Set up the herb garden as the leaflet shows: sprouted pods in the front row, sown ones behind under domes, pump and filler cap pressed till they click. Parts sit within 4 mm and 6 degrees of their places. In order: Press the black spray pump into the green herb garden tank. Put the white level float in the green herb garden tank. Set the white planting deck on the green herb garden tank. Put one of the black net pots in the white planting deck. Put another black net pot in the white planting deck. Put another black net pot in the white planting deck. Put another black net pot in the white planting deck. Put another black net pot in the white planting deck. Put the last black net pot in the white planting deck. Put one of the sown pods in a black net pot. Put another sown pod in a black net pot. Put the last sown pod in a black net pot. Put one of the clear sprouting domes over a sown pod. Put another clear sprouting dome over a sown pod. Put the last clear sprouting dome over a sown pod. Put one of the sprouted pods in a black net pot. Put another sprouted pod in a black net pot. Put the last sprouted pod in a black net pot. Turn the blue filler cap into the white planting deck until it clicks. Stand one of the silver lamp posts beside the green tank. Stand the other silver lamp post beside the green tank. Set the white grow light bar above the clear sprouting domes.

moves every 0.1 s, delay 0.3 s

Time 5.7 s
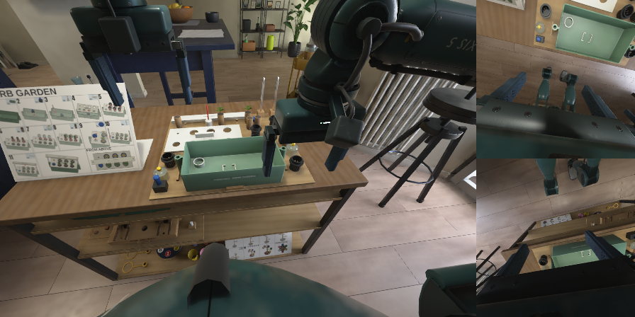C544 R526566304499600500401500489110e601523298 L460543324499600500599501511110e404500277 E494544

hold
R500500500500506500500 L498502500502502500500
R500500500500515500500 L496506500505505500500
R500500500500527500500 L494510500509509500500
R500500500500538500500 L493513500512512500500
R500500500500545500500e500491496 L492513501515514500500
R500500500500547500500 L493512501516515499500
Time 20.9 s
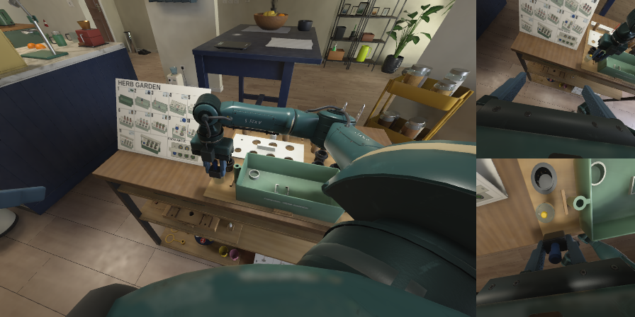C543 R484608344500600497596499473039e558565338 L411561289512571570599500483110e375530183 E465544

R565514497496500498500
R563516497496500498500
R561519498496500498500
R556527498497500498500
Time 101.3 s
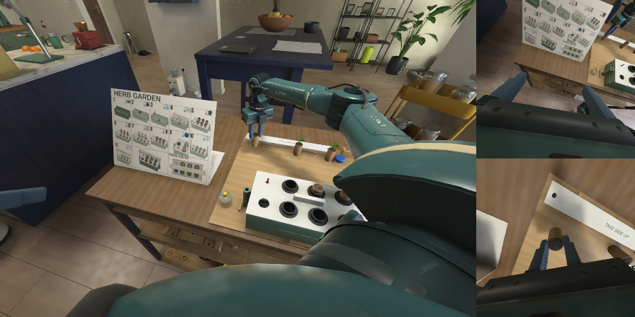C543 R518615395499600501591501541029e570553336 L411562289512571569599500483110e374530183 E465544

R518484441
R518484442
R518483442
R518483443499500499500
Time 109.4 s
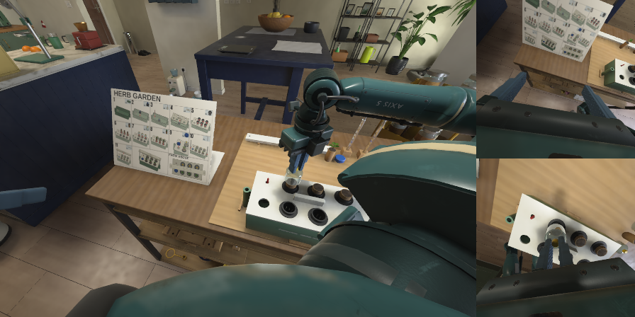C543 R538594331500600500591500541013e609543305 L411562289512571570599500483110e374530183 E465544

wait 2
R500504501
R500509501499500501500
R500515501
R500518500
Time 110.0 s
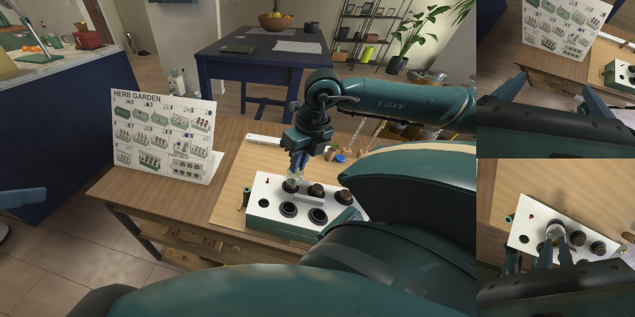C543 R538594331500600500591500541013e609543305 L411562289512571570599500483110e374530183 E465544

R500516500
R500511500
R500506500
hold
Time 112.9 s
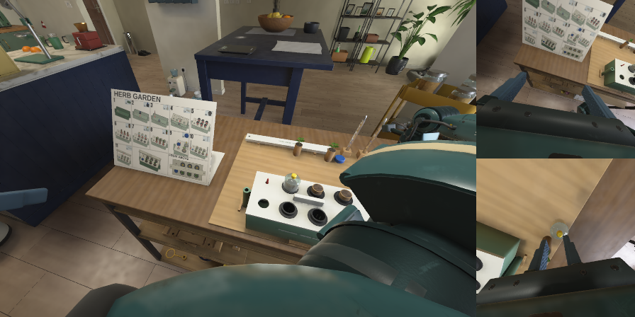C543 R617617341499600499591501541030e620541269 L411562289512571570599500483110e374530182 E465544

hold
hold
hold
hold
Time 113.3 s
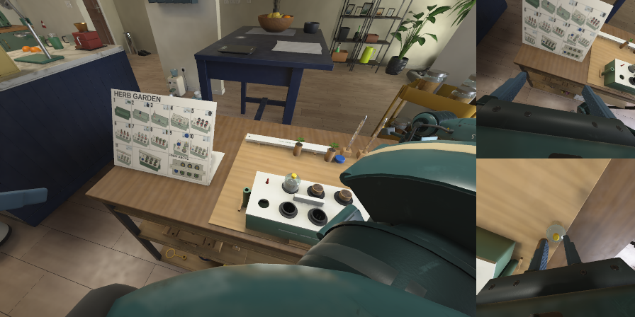C543 R618620341500600500591500541030e620541270 L411562289512571570599500483110e374530183 E465544

R500504500
R500507500501500500500
R500511500
R500512501
R500511501e500505502
R500509501501500500470
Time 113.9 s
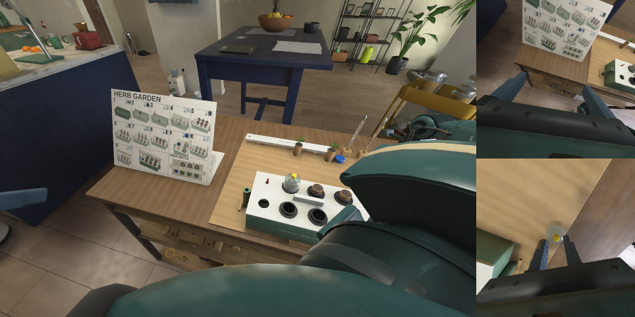C543 R618622341500600501591500541030e620542270 L411562289512571570599500483110e374530183 E465544

hold
hold
hold
hold
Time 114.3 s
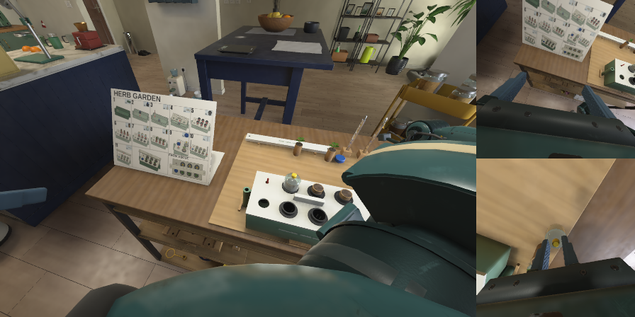C543 R618626342500600501591500541015e620543270 L411562289512571569599500483110e374530183 E465544

hold
R499499500
R497491500
R490482500
R471476501
R452474503e499496505
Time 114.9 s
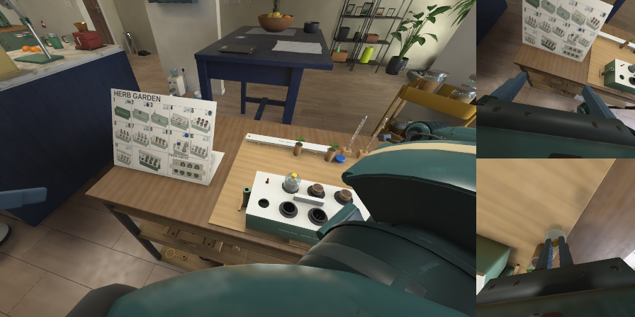C543 R618625341500600501591500541013e620543270 L411562289512571570599500483110e374530183 E465544

R441476503499500500500e499500511
R437479503e498501518
R436481504e497502524
R436483503
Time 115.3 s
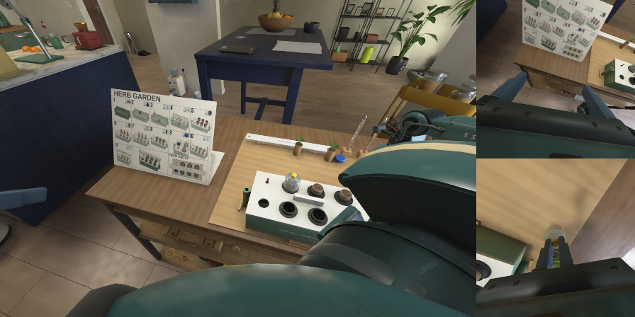C543 R604615342500600501591499541013e620540271 L411561289512571569599500483110e375529183 E465544

R435481504
R436482503
R437482503
R436482504500500500500
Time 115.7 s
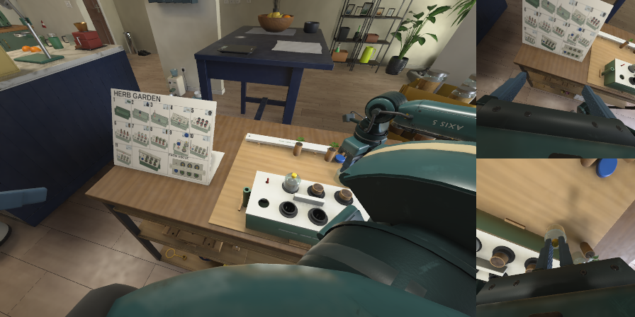C543 R577607344500600501591500541013e618541283 L411562289512571569599500483110e374530183 E465544

R435482504
R436482504
R436481504
R437482504
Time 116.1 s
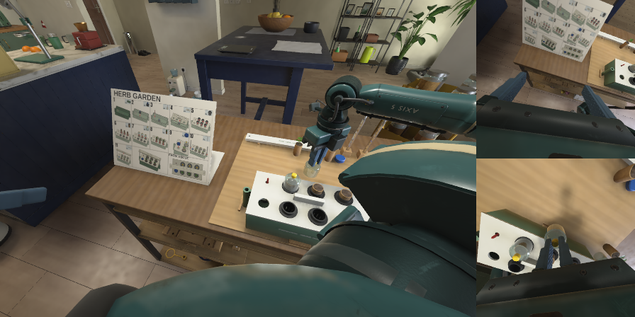C543 R550599345500600501591499541013e610543303 L411562289512571570599500483110e374530183 E465544

R436482503e450499548
R440483503500500500500e449496541
R452486503e457495529 Le501499500
R468491502
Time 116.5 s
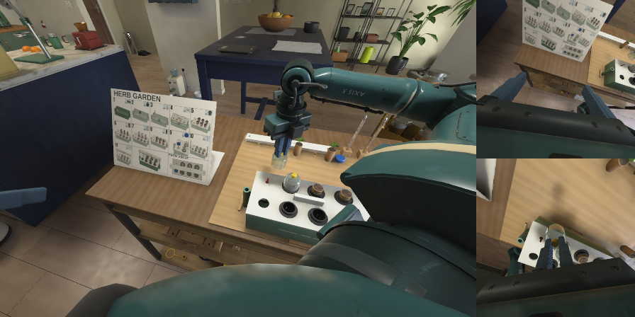C543 R523592346500600500591500541013e592545325 L411562289512571570599500483110e374529183 E465544

R484495501
hold
hold
hold
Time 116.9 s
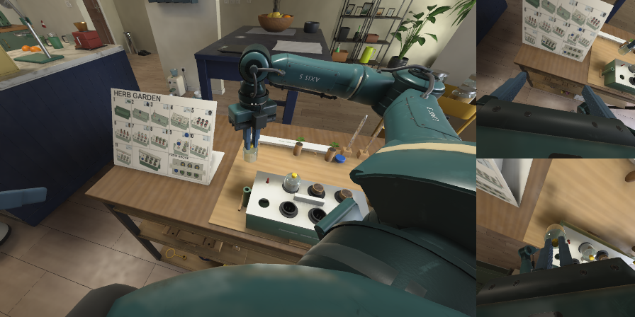C543 R505586347500600500591500541013e578543333 L411562289512571569599500483110e375529182 E465544

hold
B499500500
B493496500
B483490500
B471482500
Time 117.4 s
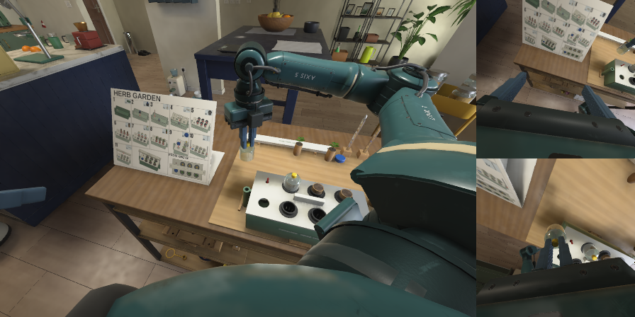C543 R505586347500600500591500541013e578543333 L411562289512571570599500483110e375529182 E465544

B461475500
B452470501
B447467501
B445466500
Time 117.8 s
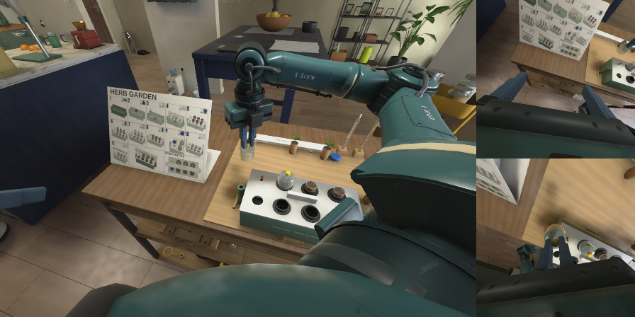C543 R505586347500600500591500541013e581543332 L411562289513571569598500483110e378529181 E465544

B448467500
B452470500
B459475501
B469481501
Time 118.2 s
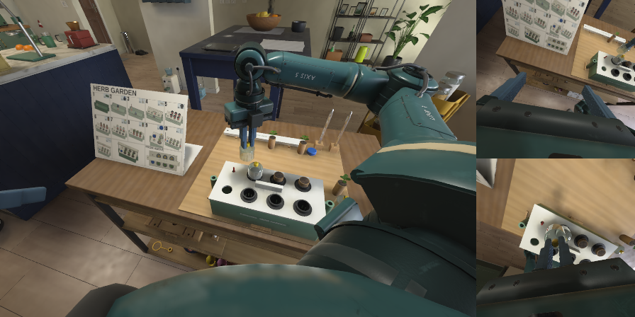C543 R505586347500600500591500541013e581543332 L411561289512571570599500483110e377529181 E465544

B481488500
hold
hold
hold
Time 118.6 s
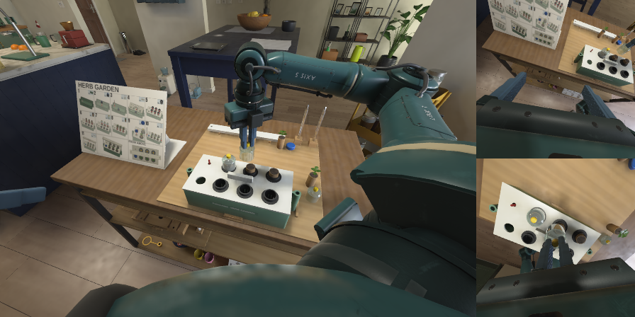C543 R505586347500600500591500541013e579543333 L411561289512571570599500483110e375529183 E465544

hold
hold
hold
hold
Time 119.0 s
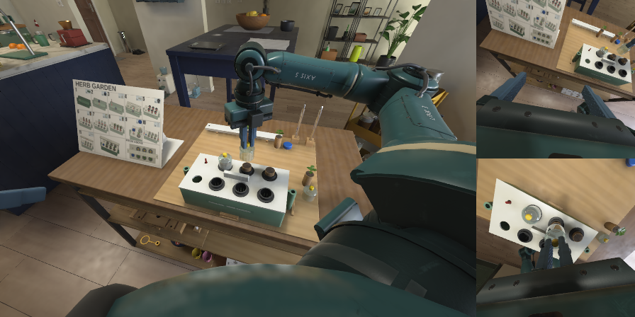C543 R505586347500600500591500541013e579543333 L411562289512571569599500483110e375529182 E465544

R501507500
R502514500
R502517500
R501514500
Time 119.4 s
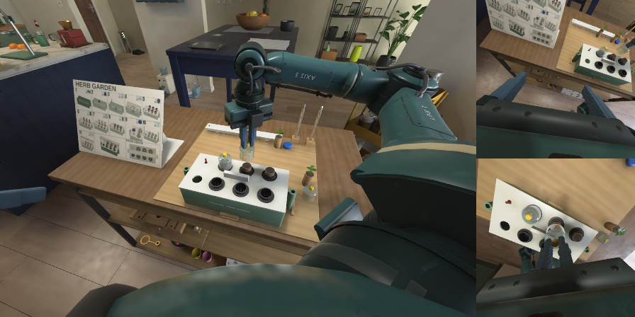C543 R505587347500600500591500541013e579544333 L411562289512571570599500483110e375529182 E465544

R501509500
R500506500
hold
hold
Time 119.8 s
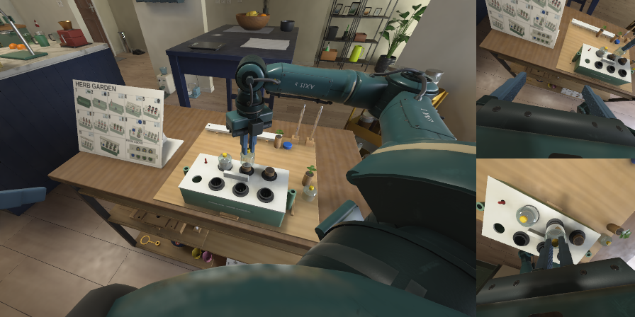C543 R506593347500600500591500541013e579545333 L411562289512571569599500483110e375529182 E465544

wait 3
R500504501
R499508501
R499514501
R500517500
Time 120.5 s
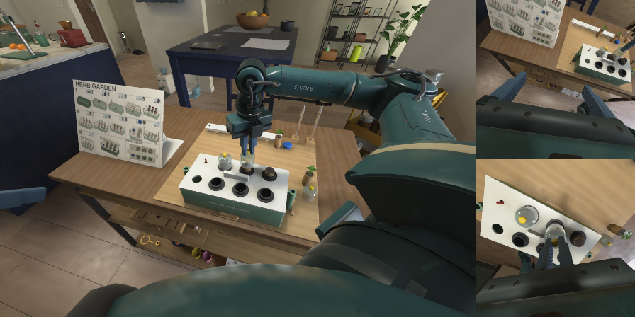C543 R506594347500600500591500541013e579546333 L411562289512571570599500483110e375529182 E465544

R500516500
R500511500500500501500
R500506500
hold
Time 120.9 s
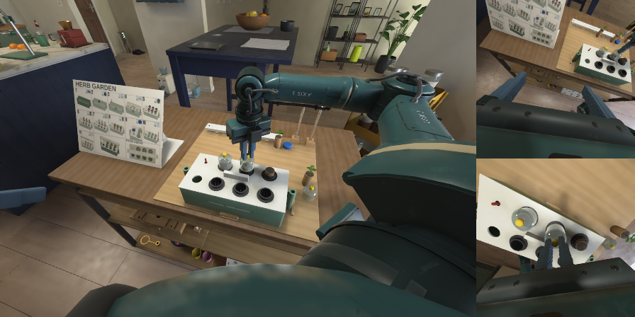C543 R505600348500600500591500541013e579548333 L411562289512571569599500483110e375529182 E465544

hold
R500500500500500500511
hold
hold
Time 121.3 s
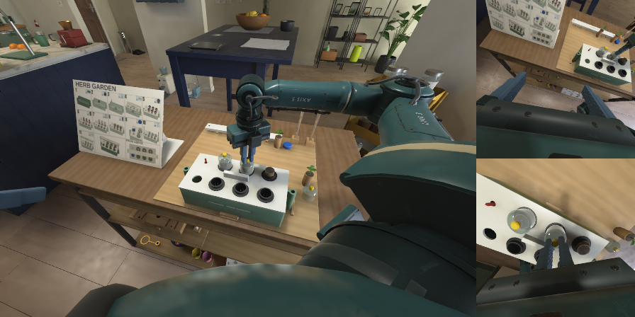C543 R505602348499600500591501541013e580548332 L411562289512571570599500483110e375529182 E465544

hold
R500498500
R502489499
R507480498
R528484495
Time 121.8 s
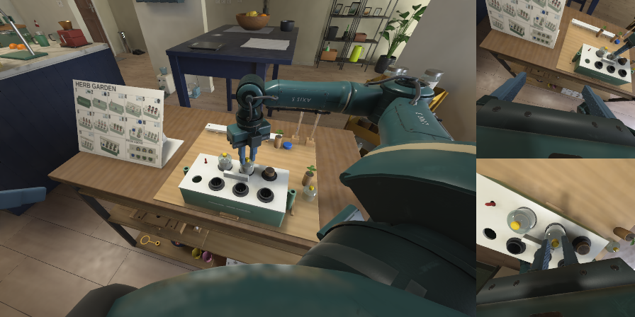C543 R505602348499600500591500541024e580548332 L411562289512571570599500483110e375529182 E465544

R551494491500500500506
R565507488
R566515487
R565520488499500499500
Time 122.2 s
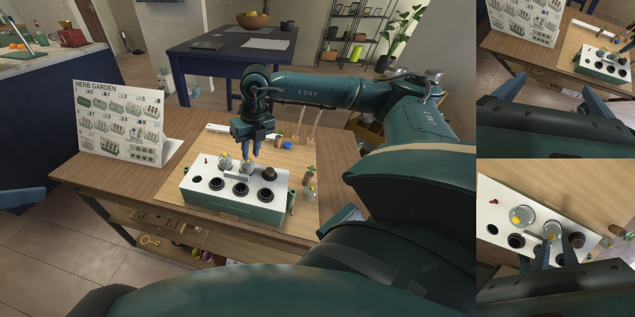C543 R513596346499600500591500541024e590546326 L411562289512571570599500483110e375529182 E465544

R563522488
R559530489e530492449
R551536490e522495457
R533533494e511496475
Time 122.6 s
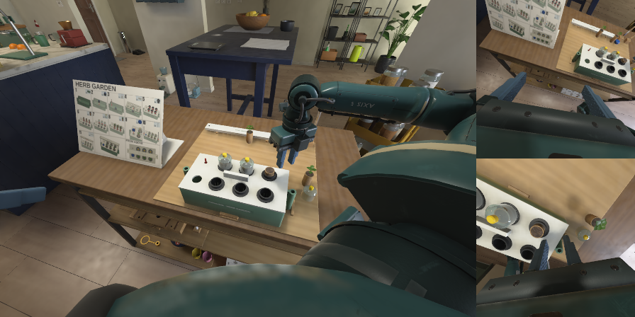C543 R540602341500600500591500541030e610543304 L411562289512571570599500483110e375529182 E465544

R515525497
R505516499
R501508500
hold
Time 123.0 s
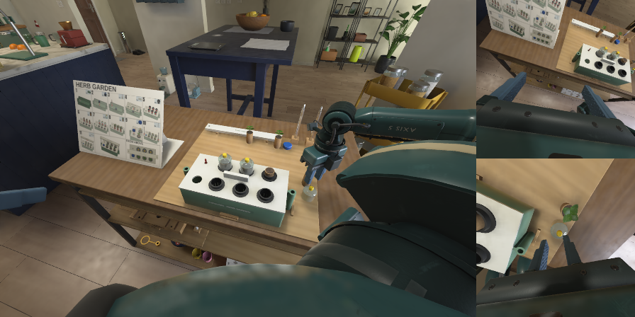C543 R558616338500600500591500541030e615541292 L411562289512571570599500483110e374529182 E465544

hold
hold
hold
hold
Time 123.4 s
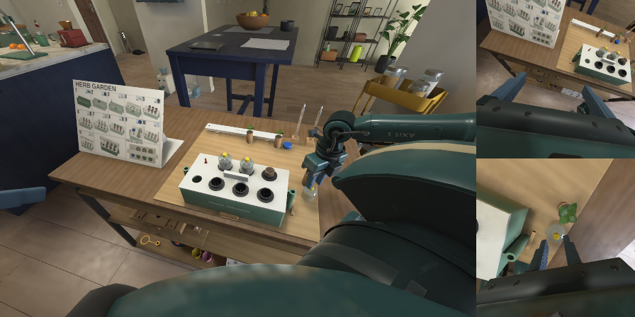C543 R559619338500600500591500541030e615541293 L411562289512571570599500483110e375529182 E465544

hold
R500503501
R501507501
R501511501
R501513500
R500512499500500501500
R500509500
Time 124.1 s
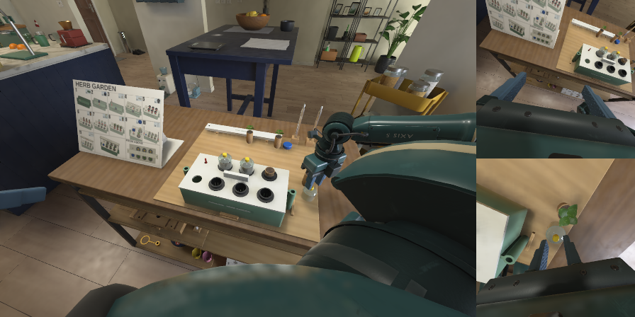C543 R559621338500600500591500541030e614541294 L411562289512571570599500483110e375529182 E465544

R500505500
R500502500
hold
R500499500501500500470
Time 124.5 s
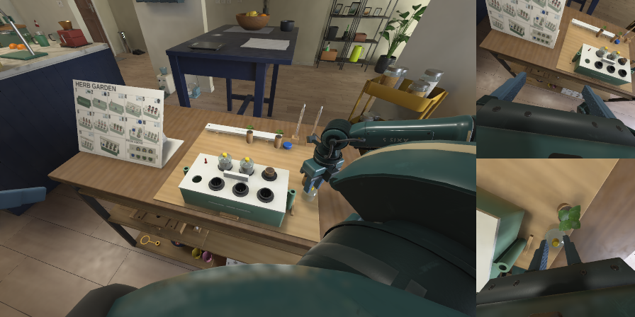C543 R559625338499600500591501541030e614541295 L411562289512571570599500483110e375529182 E465544

hold
R500500500
hold
hold
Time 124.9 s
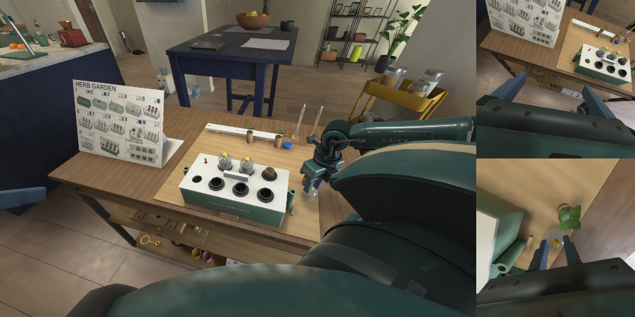C543 R559625338499600501591500541021e614541294 L411562289512571570599500483110e375529182 E465544

hold
R500499500
R500492500
R498482500
R493467501
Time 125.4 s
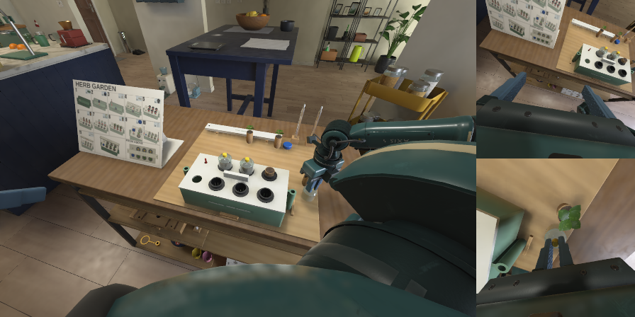C543 R559625338499600501591500541013e614541294 L411562289512571570599500483110e375529182 E465544

R486456502
R476453503499500499500
R465456504
R457462506
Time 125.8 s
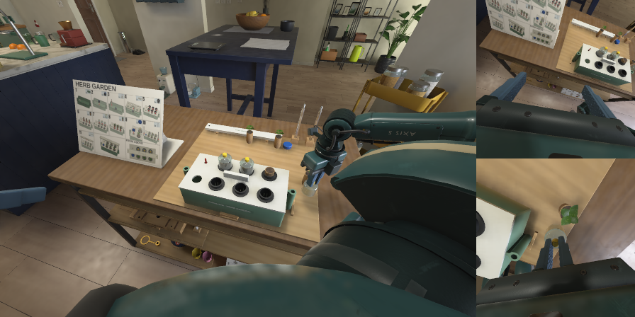C543 R556613339499600501591500540013e615541293 L411562289512571570599500483110e375529182 E465544

R452468507
R449475507
R451482506
R465493504
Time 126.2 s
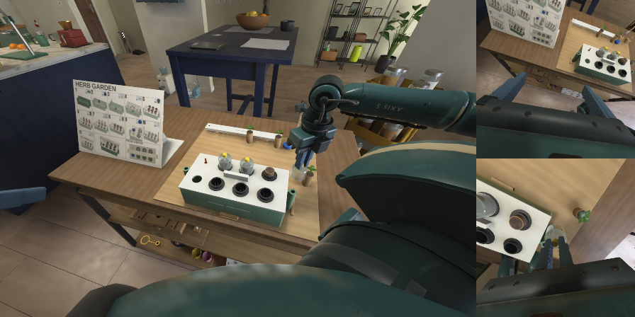C543 R540596341500600500591500541013e607543307 L411562289512571570599500483110e375529182 E465544

R481502502
R492506501
R496504501
R498502500
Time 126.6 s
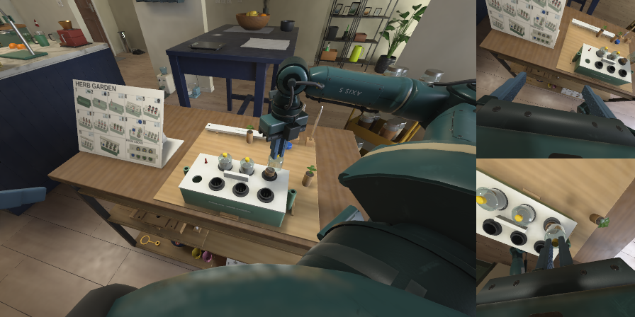C543 R525592342500600500591500540013e597546320 L411562289512571569599500483110e375529182 E465544

R500501500
hold
hold
hold
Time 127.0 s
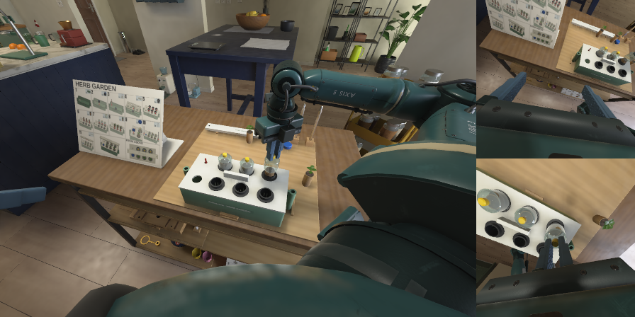C543 R524594342500600500591500541013e596546321 L411562289512571570599500483110e375529182 E465544

R500504499
R500508499
R500514499
R499517500
R500516500501500500500
R500512500
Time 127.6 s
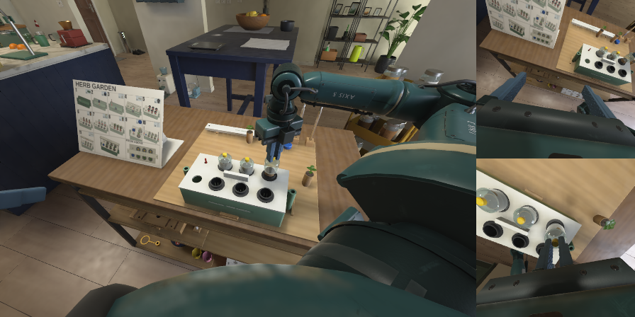C543 R524596342500600500591500541013e596546321 L411562289512571570599500483110e375529182 E465544

R500506500
hold
hold
R500501500500500500511
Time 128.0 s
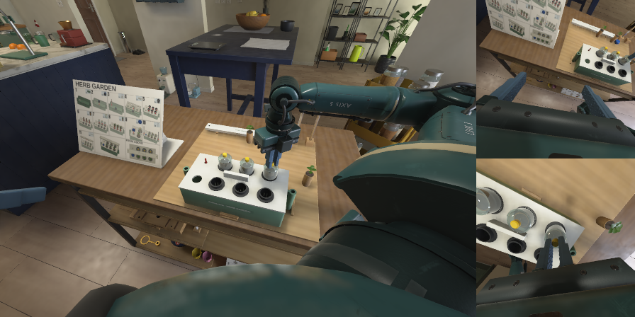C543 R524602342500600501591500541013e596547320 L411562289512571570599500483110e375529182 E465544

hold
hold
hold
R500494501
